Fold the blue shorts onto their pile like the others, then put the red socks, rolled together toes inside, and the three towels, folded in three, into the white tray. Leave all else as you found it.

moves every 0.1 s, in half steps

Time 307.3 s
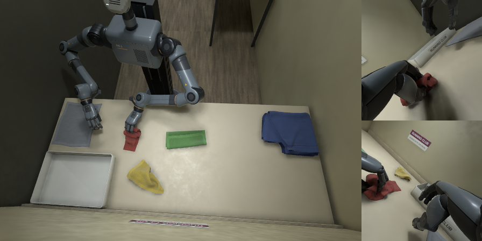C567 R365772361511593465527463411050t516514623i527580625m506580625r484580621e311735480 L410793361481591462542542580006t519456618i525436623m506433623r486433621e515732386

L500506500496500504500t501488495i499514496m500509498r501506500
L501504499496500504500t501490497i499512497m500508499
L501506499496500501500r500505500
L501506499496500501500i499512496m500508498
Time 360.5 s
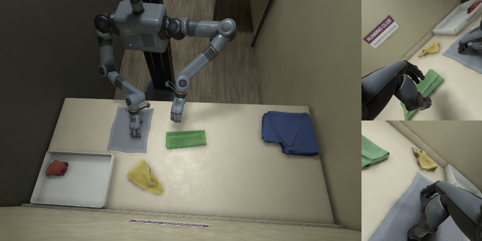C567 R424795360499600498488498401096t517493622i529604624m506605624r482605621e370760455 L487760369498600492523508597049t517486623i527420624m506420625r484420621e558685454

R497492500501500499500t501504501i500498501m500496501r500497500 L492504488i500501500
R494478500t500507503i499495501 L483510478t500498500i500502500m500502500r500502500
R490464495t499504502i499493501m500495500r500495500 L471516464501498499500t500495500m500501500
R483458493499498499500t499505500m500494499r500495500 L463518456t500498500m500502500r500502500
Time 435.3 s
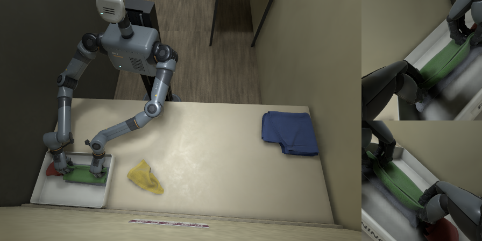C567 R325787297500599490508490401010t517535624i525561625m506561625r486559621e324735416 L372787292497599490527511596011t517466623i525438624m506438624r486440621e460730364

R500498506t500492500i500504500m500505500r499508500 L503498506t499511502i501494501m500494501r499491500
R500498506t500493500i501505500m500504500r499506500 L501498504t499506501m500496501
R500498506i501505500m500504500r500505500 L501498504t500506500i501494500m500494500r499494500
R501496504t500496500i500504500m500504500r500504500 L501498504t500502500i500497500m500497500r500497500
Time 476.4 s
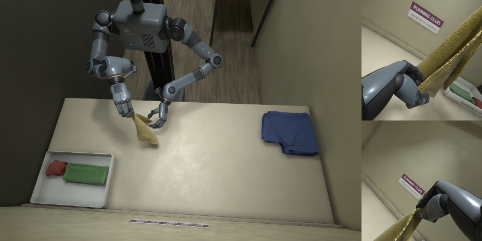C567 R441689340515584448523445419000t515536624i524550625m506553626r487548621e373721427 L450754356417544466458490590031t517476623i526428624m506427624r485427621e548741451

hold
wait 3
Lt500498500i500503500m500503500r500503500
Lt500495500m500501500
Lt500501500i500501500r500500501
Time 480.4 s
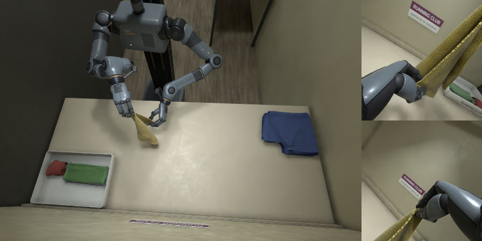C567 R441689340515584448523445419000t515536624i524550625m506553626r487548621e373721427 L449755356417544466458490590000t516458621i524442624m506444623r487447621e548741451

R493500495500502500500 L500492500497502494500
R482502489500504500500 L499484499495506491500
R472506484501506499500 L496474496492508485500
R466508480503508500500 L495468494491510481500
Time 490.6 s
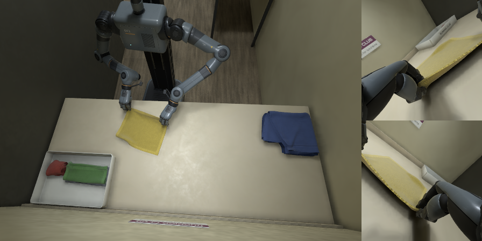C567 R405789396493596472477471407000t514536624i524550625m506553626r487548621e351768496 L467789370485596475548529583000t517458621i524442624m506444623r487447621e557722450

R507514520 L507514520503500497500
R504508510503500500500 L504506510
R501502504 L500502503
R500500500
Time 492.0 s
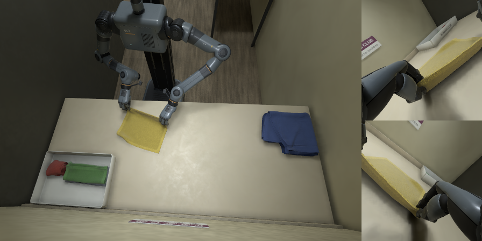C567 R404785394493595471477470408000t514536624i524550625m506553626r487548621e351768495 L466785368485595475548530582000t517458621i524442624m506444623r487447621e557720449

R489462470496500501500 L489462470496500501500e494484478
R486462470 L490462468497500503500e494488481
R486462470496500501500 L489464470497500503500e494490481
R489464470496500501500 L487464468494500503500e493490480
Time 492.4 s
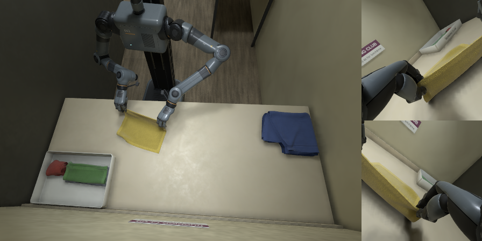C567 R401777387492594468477467408000t514536624i524550625m506553626r487548621e351767489 L463777361483594472548533582000t517458621i524442624m506444623r487447621e555717445

R489464470496502501500 L487464468e493488480
R487464468496502501500 L489464470497500503500e491492481
R489464470496500501500 L489464470497500503500
R487464471496500501500 L489464470496500501500
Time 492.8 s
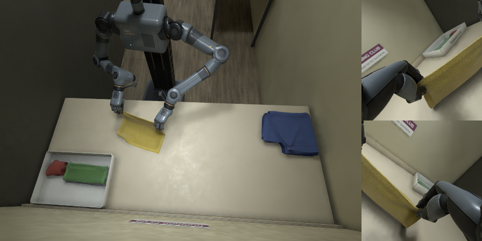C567 R398769380491593465477464410000t514536624i524550625m506553626r487548621e351766482 L461769354482593469547536581000t517458621i524442624m506444623r487447621e553715441

R486464470496500501500 L487464468496500501500
R487464468496500501500e493486471 L487462468494500503500
R489464470494500500500 L487462468
R486464470494500500500 L489464470497500503500
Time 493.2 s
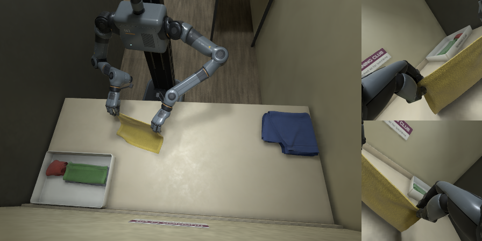C567 R396762374491592463477461411000t514536624i524550625m506553626r487548621e351763476 L458762348480592467547538580000t517458621i524442624m506444623r487447621e551713436

R486464470496500501500m500487494 L489464470497500503500
R487464468496500501500 L487464468494500503500
R487464468496500501500 L486464467
R487466468496500501500i499483492 L488466465496498501500
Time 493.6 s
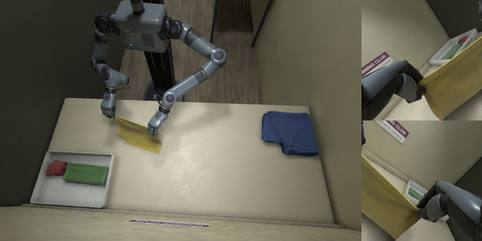C567 R392753366490591459477458412000t514536624i524550625m506553626r487548621e351761470 L455753340479591464546542578000t517458621i524442624m506444623r487447621e548712432

R486466467494500503500 L488466465494498503500
R486468464 L486468467
R486468464496500501500 L485468465497500503500
R486470464494500500500 L486470464497500503500
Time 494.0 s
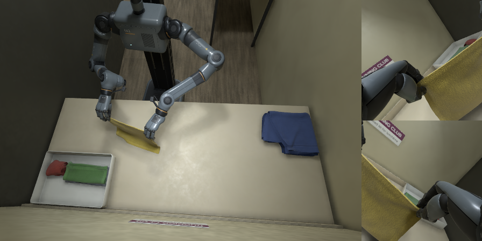C567 R389746358489589457478455413000t514536624i524550625m506553626r487548621e351758464 L452746333477590462545544578000t517458621i524442624m506444623r487447621e544711427

R485470465e494480473 L486470464496500501500
R485470465496500501500 L485470462496500501500
R485470462 L485472462497500503500
R484472461496500501500 L485472462497500503500e476488476
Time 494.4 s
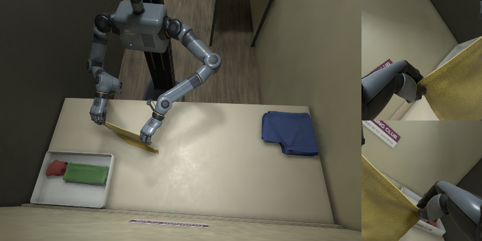C567 R385739350488588454478453415000t514536624i524550625m506553626r487548621e350753458 L448740324476588460544547577000t517458621i524442624m506444623r487447621e539710422

R485474462 L486472461496500501500e476484476
R485476462496500501500 L486474461496500501500e473492476
R485476460 L485476460
R484478458496500501500 L484476458497500503500
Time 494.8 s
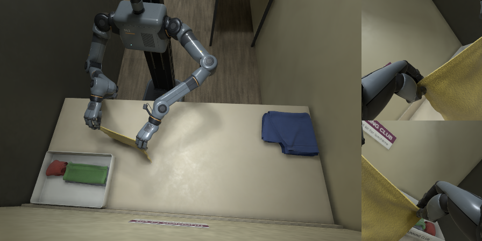C567 R382734341488587452478451416000t514536624i524550625m506553626r487548621e351749453 L445734315475587458544549575000t517458621i524442624m506444623r487447621e533708417

R484480458496500501500 L484480458494500503500
R484482458494500500500 L484484458494500503500
R484484458494500500500 L484486458494500503500
R486490467496500501500 L486488467
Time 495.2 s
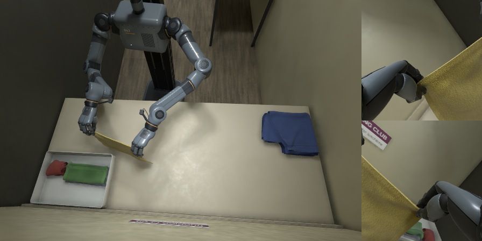C567 R378731331487585450478448417000t514536624i524550625m506553627r487548621e352745448 L441731306473585455543552574000t517458621i524442624m506444623r487447621e526708412

R490492477496500501500 L490492477i499516494
R493496490 L495494488499500501500
hold
Lr500501500
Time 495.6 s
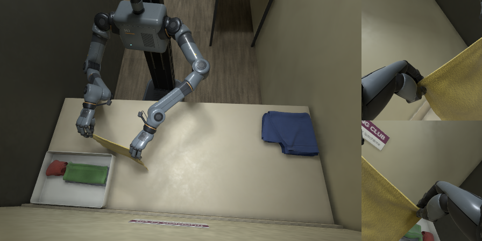C567 R377730329487585448479447418000t514536624i524550625m506553627r487548621e352743447 L440730304473585455543553573000t517458621i524442624m506444623r487447621e523708411

hold
hold
R500500500
hold
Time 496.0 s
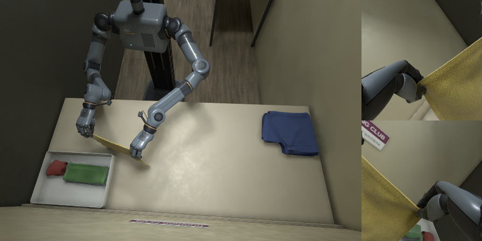C567 R377730329487585448479447418000t514536624i524550625m506553627r487548621e352743447 L440730304473585454543553573000t517458621i524442624m506444623r487448621e523708411

hold
Lm500506498
hold
Lt503478490m500506497
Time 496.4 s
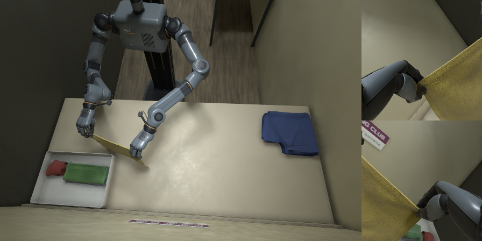C567 R377730329487585448479447418000t514536624i524550625m506553627r487548621e352743447 L440730304473585454543553573000t517458621i524443624m506444624r487448621e523708411

hold
hold
hold
hold
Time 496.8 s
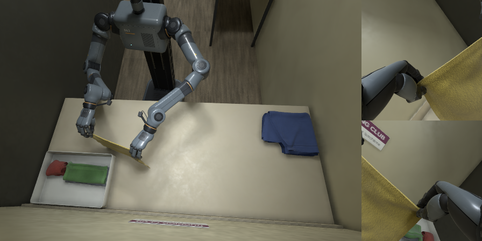C567 R377730329487585448479447418000t514536624i524550625m506553627r487548621e352743447 L440730304473585454543553573000t517458621i524442624m506444624r487448621e523708411

hold
hold
hold
hold
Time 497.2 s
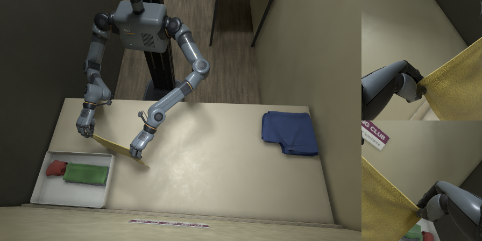C567 R377730329487585448479447418000t514536624i524550625m506553627r487548621e352743447 L440730304473585454543553573000t517458621i524442624m506444624r487448621e523708411

hold
hold
hold
hold
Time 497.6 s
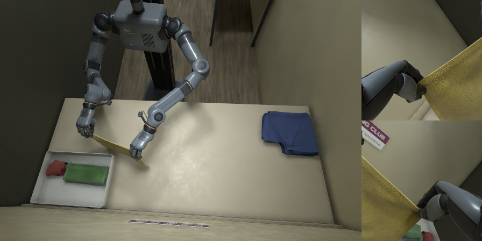C567 R377730329487585448479447418000t514536624i524550625m506553627r487548621e352743447 L440730304473585454543553573000t517458621i524442624m506444624r487448621e523708411

hold
hold
hold
hold
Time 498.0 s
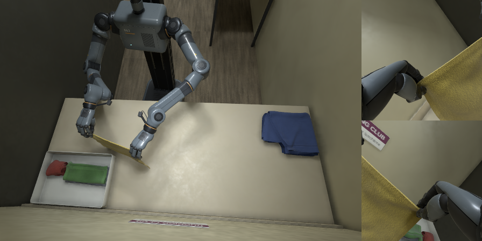C567 R377730329487585448479447418000t514536624i524550625m506553627r487548621e352743447 L440730304473585454543553573000t517458621i524442624m506444624r487448621e523708411

hold
hold
hold
hold
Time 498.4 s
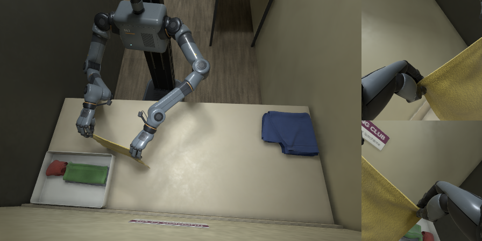C567 R377730329487585448479447418000t514536624i524550625m506553627r487548621e352743447 L440730304473585454543553573000t517458621i524442624m506444624r487448621e523708411

hold
hold
R501486501501500504500 L500500500501500504500
R503470500502500509500 L500502500502500509500
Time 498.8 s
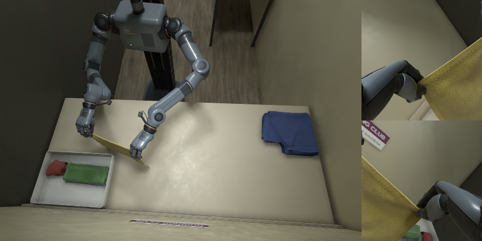C567 R377728329485585449480447418000t514536624i524550625m506553627r487548621e352743446 L440730304471585455542553574000t517458621i524442624m506444624r487448621e523708411

R504454499506498516500 L500508500505500514500
R508452500510498520500 L500514503507500520500
R513478515509500516500 L506528516508500517500
R518510529507500510500 L513542532507500510500
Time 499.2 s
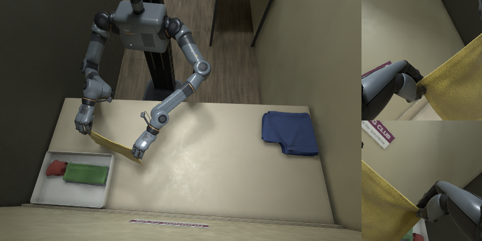C567 R379722331475585454486450414000t515536624i524550625m506553627r487548621e352737441 L440735306461583460535554577000t517458621i524442624m506444624r487448621e525712412

R519528542505500506500e489518515 L515544543504500504500m500507497
R519530548504502504500 L516540548504502502500
R519534551504502502500 L517540552506502500500e538514530
R520534552504500499500 L520536552504502499500e539508532
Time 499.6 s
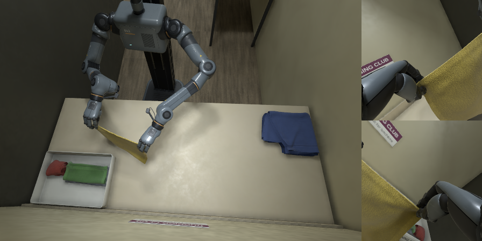C567 R383729342473586457487452413000t515536624i524550625m506553627r487548621e351742446 L444744317460584462535552578000t517458621i524442624m506444624r487448621e532718419

R520538552506500497500 L521536554503502497500
R519538551506500497500 L520532552504500496500
R517540549504502496500 L517532549503500494500
R516542548504502496500 L517530546502502493500
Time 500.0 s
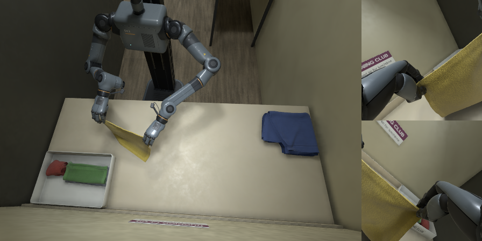C567 R388738353475588460485455412000t515536624i524550625m506553627r487548621e350749452 L449751328463586464537549579000t517458621i524442624m506444624r487448621e540721426

R515546546503500494500 L517532546503502494500
R516548545503500494500 L519532545503500494500
R515548543503502494500e494524538 L518532543502500493500
R513548542503500494500 L515532540502502493500
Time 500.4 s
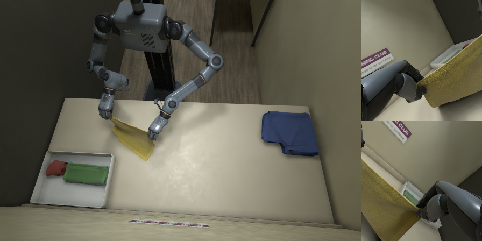C567 R391748362479590461483457411000t514536624i524550625m506553626r487548621e350755460 L453758337467588465540546579000t517458621i524442624m506444624r487448621e545723432

R512552540502500493500 L515534540503502492500
R514552539502500493500 L515534538502500490500
R514552539503502494500 L515534538500500492500
R514552539505500493500 L516534539502502493500
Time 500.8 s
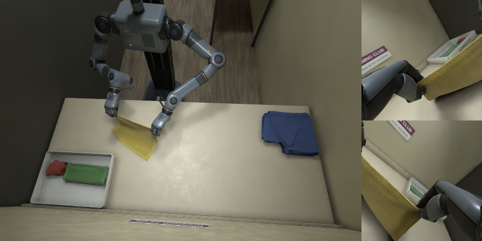C567 R395759371483591462481460411000t514536624i524550625m506553626r487548621e350761470 L457766346472590466543543580000t517458622i524442624m506444624r487448621e549724438

R514552539505500493500 L516536539505502493500
R515552540503500494500e496512541 L514536539505500493500
R515552540503502494500e495510539 L514538539505500493500
R514552539506500495500 L515540540505500493500
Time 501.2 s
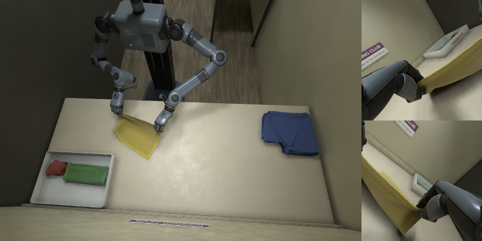C567 R398770379486592464479462410000t514536624i524550625m506553626r487548621e349764480 L460773353477592469545539581000t517458622i524442624m506444624r487448621e552725443

R514550539506500495500 L515540540503500494500e512500522
R515548540504500496500 L515538540503502494500e512500522
R516548542504500496500 L516538542505502493500e510502523
R516546542506500495500 L516538545506500492500e511500525
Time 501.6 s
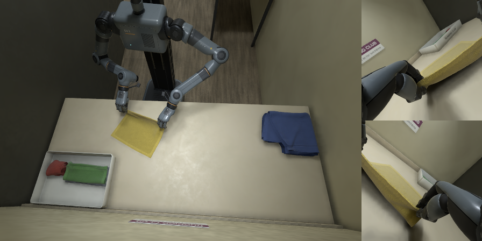C567 R402782389490594468478467408000t514536624i524550625m506553626r487548621e349766488 L464783363482594472547534581000t517458622i524442624m506444624r487448621e555726448

R517544546509500495500 L517538546507500493500e511498525
R516542545507500496500 L516536545506500495500e511498525
R515534538506500497500 L514528536504500496500
R510524526504500499500 L511522527504500496500
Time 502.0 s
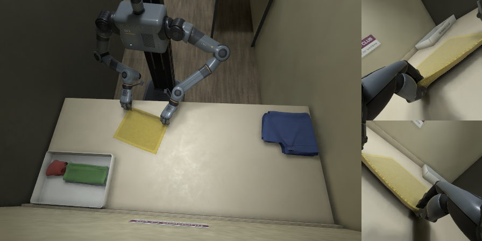C567 R405790398493596473477472407000t514536624i524550625m506553626r487548621e350767495 L468790372485596475548529583000t517458622i524443624m506444624r487448621e557725454

R506512513 L505512514i499516494
R501504504501500499500
hold
Lr500501500
Li499516493
hold
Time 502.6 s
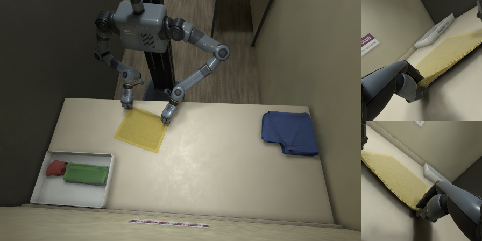C567 R406791399493596473477473407000t514536624i524550625m506553626r487548621e350768497 L468791373486596476549528583000t517458622i524443624m506444624r487449621e557725454

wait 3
Rt506533486m500488494 L501500501i499516494
R500500503t505525491i499489495m500492495r500502500 L501500504t502487495i499510496m500503499r500497500
R503500506t503508497i500503499m500502497r499507499 L503500506t501502500i500500499m500497500r499492500
R502500509t502504499i500503500m500500498r499506500 L504498507t500507502i500498500m500496501r499492500
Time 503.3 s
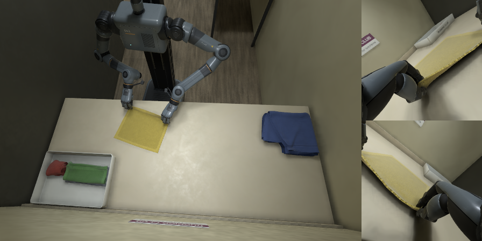C567 R406791400493596473477473407001t515537624i524553625m506556625r487551621e350768497 L469791374486596476549528583001t517459622i524442624m506442624r487444621e557725455

R501500507t503497499i501508499m500505498r499508500 L504498507t500514502i501492500m500491501r499492500
R501500507t503499499i500504499m500502499r500504500 L504500507t500510502i500495501m500496501r500496500
R501498507t502493499i501510499m500508500r499508500 L504500507t500509500i501493500m500494500r499493500
R502498509t500497500i500504500m500503500r500504500 L503500506t500502500i500499500m500499500r500497500
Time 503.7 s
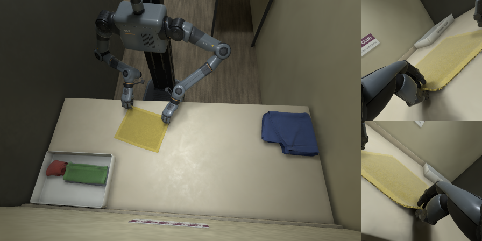C567 R406791401493596473477473407011t518534623i525562624m506561624r486560621e350768498 L469791376486596476549528583020t517472624i525435625m506435625r486436621e558724456

R502498509t499492501i501507501m500507501r499508500 L503498506t500506500i501494500m500494500r499493500
R501498507t499496501i500503501m500504501r500505500 L504498507t500501500i500498500m500498500r500498500
R501496507t500491500i501507500m500508500r499509500 L504496507t500506500i501493500m500493500r499493500
R503496506t500498500i500501500m500501500r500502500 L504496504t500501500i500499500m500499500r500498500
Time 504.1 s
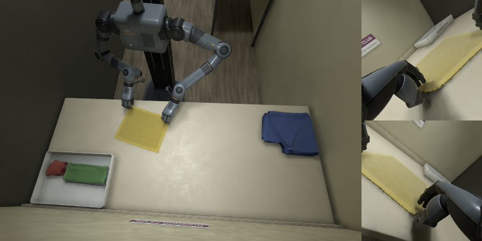C567 R407790403494596473477473407025t517526624i525568625m506568625r486568621e350768499 L470790377486596476549528583030t517476624i526430625m506430625r485430621e559723457

R501498504t500494500i500505500m500505500r500506500 L503496503t500507500i501494500m500494500r499494500
R500498503t500493500i501507500m500507500r499507500 L503498503r500495500
R500500503
hold
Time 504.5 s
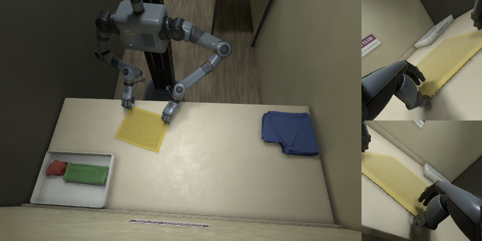C567 R407790404493596473477473407038t517520624i526574625m506574625r485575621e350768500 L471790377486596476549528583039t517481624i526425625m506426625r485425621e559722458

R500500500
hold
R500498500t500498500i500502500m500502500r500502500 L500498500
R500490500500498500500 L500490500
R501478499503494500500t500498500m500502500 L499480501
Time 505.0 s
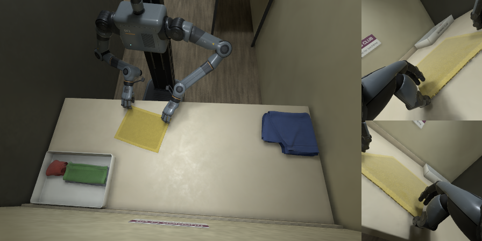C567 R407789404494596474477473407042t517518624i526576625m506576625r485576621e350768500 L471789377486596476549528583040t517481624i526425625m506425625r485424621e559722458

R502466496506490500500t500496500i500504500m500504500r500504500 L499468501
R503460494507486499500t500498500i500502500m500502500r500502500e490492474 L500460500
R505464490507482499500t500493500i501507500m500507500r499507500 L500460497
R508476485510480499500t500498500i500502500m500502500r500502500 L502466496504498499500r500501500
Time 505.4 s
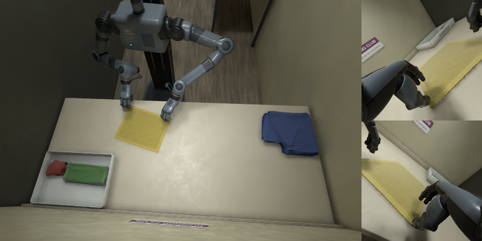C567 R408781402497598479489478403052t517513624i527582625m506582625r484582621e348766495 L471781377486596477549527583040t517481624i526425625m506425625r485424621e561715457

R511486477508478500500t500493500i501506500m500506500r499506500 L502474490506496497500
R513492470506476500500t500498500i500501500m500501500r500501500 L504482483506494497500
R515498463506474500500t500493500i501506500m500507500r499507500 L508486476507494496500
R515498457506476500500t500498500i500502500m500502500r500502500 L510488472507496496500t500499500
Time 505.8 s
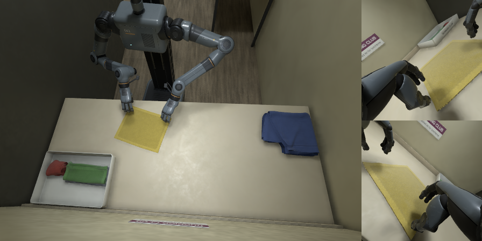C567 R411780395500599484507484402062t517507624i527586625m506586625r484587621e346764487 L472777373489598481546522586040t517482624i526425625m506425625r485425621e560711453

R514498455506478500500t500493500i501507500m500507500r499507500 L510488469507496496500
R516498456506478500500t500497500i500502500m500502500r500502500 L510492469504496496500
R518500457506478500500t500493500i501507500m500507500r499507500 L509492468504496496500
R518498457506478500500t500497500i500503500m500503500r500503500 L509494468506496497500i500501500m500501500
